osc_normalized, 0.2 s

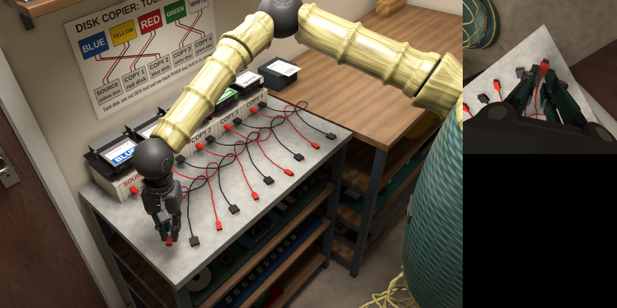R 722 112 87, 1 2 -100, 97 25 1, 14. Camera 310 626 861, 31 -69 -65, -93 -35 -7

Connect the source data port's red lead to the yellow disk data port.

[0.047, -0.151, 0.202, -0.011, 0.008, -0.534, 1.00]
